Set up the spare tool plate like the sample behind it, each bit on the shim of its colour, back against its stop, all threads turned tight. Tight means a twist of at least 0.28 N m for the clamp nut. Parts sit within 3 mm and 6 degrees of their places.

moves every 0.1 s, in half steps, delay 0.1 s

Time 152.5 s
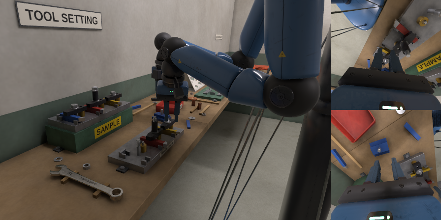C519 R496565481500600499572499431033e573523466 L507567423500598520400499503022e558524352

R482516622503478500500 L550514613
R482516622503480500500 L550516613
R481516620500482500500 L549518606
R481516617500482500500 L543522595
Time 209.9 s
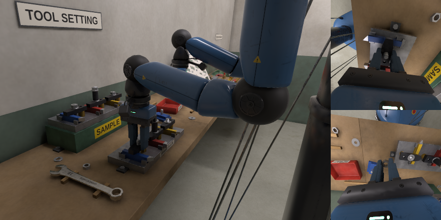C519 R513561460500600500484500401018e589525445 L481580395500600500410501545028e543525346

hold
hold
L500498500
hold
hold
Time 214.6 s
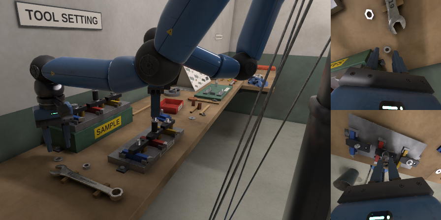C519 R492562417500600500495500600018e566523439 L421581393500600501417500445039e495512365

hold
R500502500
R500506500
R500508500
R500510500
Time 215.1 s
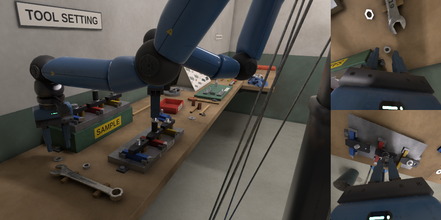C519 R492563417500600500495500600018e566523439 L421581393500600501417500445039e495512365

R500508500
hold
hold
R500502500500546500500
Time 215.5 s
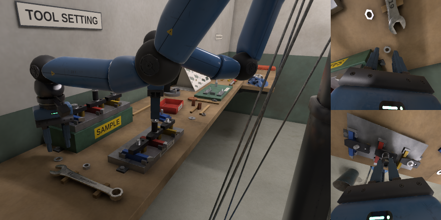C519 R492564417500600500495500600018e566523439 L421581393500600501417500445039e495512365

R500502500500592500500
R500502500500608500500
R500502500500610500500
R500502500500612500500
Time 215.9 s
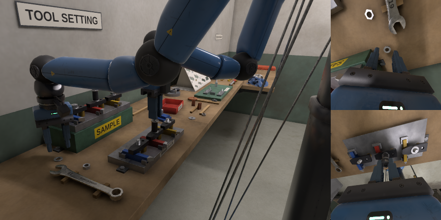C519 R492564417500600500556500583018e566523439 L421581393500600501417500445039e495512365

R500502500500612500500
R499502501500610500500
R499502501500610500500
R499500501500612500500
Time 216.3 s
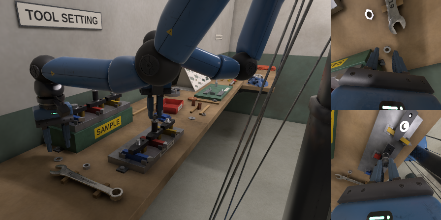C519 R491564416500600500599500515018e566523439 L421581393500600501417500445039e495512365

R499500501500612500500
R499500501500610500500
R499500501500610500500
R499500501500610500500
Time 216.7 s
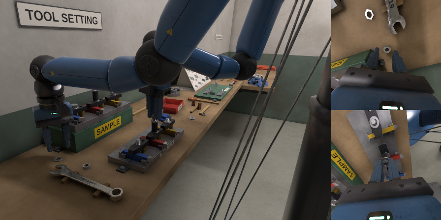C519 R491564416500600500577500436018e566523439 L421581393500600501417500445039e495512365

R499500501500610500500
R499500501500610500500
R499500501500610500500
R500500500500610500500
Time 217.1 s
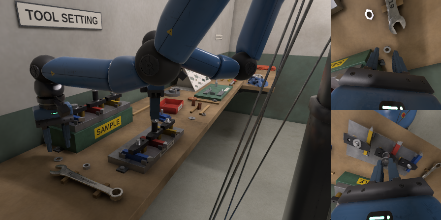C519 R491564417500600500504500400018e565523439 L421581393500600501417500445039e495512365

R500500500500610500500
R500500500500608500500
R501500501500608500500
R500500500500610500500
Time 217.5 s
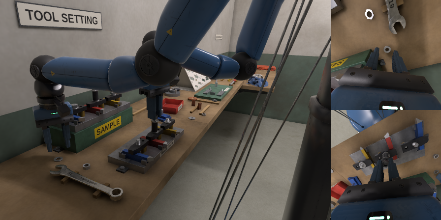C519 R491564417500600500429500429018e566523439 L421581393500600501417500445039e495512365

R500500500500610500500
R500500500500610500500
R500500500500610500500
R500500500501610501500
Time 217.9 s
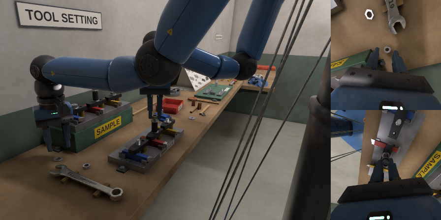C519 R491564417500600500400500505018e566523439 L421581393500600501417500445039e495512365

R500500500500610500500
R500500500500610500500
R500500500500602500510
R500498500500562500509
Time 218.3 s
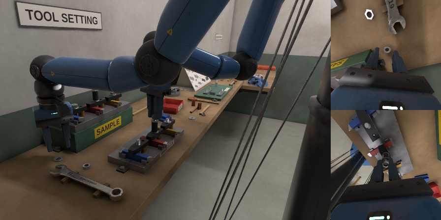C519 R491564417500600500436500577018e566523439 L421581393500600501417500445039e495512365

R500498500500522500500
hold
hold
R500500500
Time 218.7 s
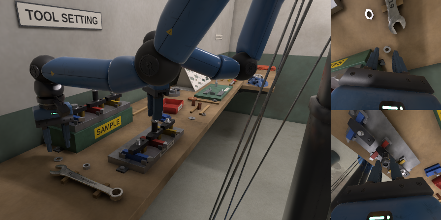C519 R491564417500600500451500587027e566523439 L421581393500600501417500445039e495512365

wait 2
R500500500500452500500
R500500500500404500500
R500500500500386500500
R500500500500386500500
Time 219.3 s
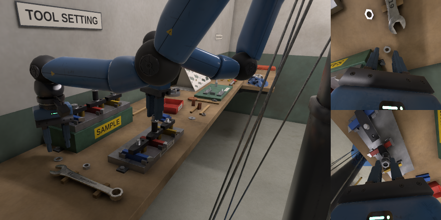C519 R491564417500600500424500565027e566523439 L421581393500600501417500445039e495512365

R500498500500386500500
R500498500500384500500
R500500500500384500500
R500500500500384500500
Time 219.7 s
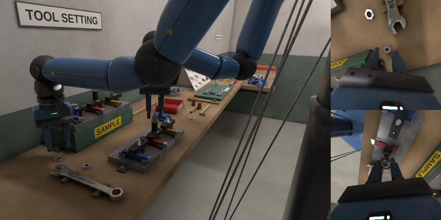C519 R491564417500600500401500483027e566523439 L421581393500600501417500445039e495512365

R500500500500384500500
R500498500500386500500
R501500499500386500500
R501500499500386500500
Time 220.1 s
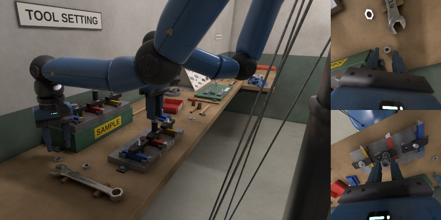C519 R491564417500600500450500414027e566523439 L421581393500600501417500445039e495512365

R500500500500384500500
R500498500500384500500
R500498500500386500500
R501500499500386500500
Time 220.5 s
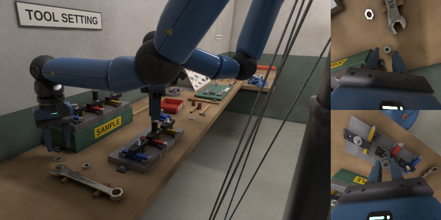C519 R491564417500600500534500406027e566523439 L421581393500600501417500445039e495512365

R501500499500384500500
R500500500500384500500
R500500500500384500500
R500500500500386500500
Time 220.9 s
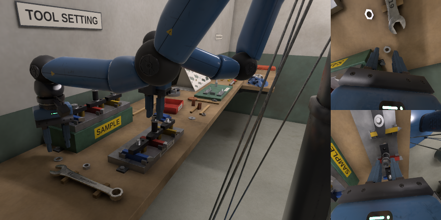C519 R491564417500600500594500465027e566523439 L421581393500600501417500445039e495512365

R500498500500386500500
R501498501500384500500
R501500501500384500500
R500500500500392500486
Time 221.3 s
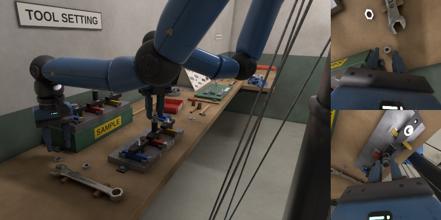C519 R491564417500600500587500550027e566523439 L421581393500600501417500445039e495512365

R500500500500434500500
hold
hold
R500498500500500500500
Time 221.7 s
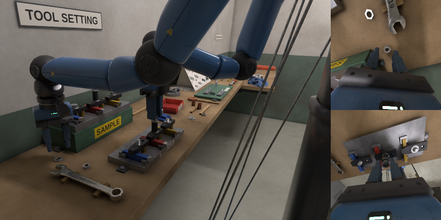C519 R491564417501600500551500586020e566523439 L421581393500600501417500445039e495512365

hold
hold
R500498500500500500492
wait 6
R500498500500548500500
R500498500500596500500
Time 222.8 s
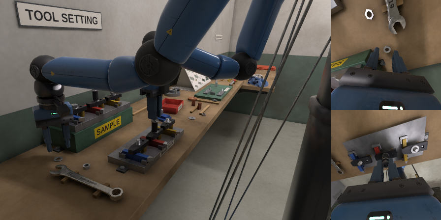C519 R491564417501600500551500586018e566523439 L421581393500600501417500445039e495512365

R500498500501614501500
R499498499501614501500
R499498499500614500500
R499498499500616500500
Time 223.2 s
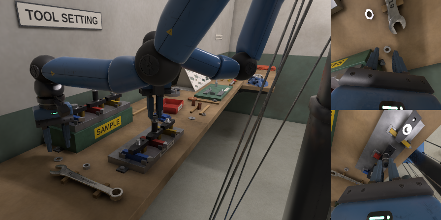C519 R491564417500600500597500524018e566523439 L421581393500600501417500445039e495512365

R499498499500616500500
R499498499500614500500
R499498499500614500500
R499498499501616501500
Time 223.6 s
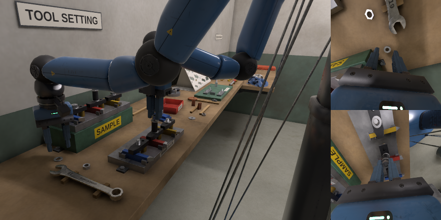C519 R491564417500600500581500441018e566523439 L421581393500600501417500445039e495512365

R499498499501616501500
R499498499500616500500
R497498500500614500500
R497498500500614500500
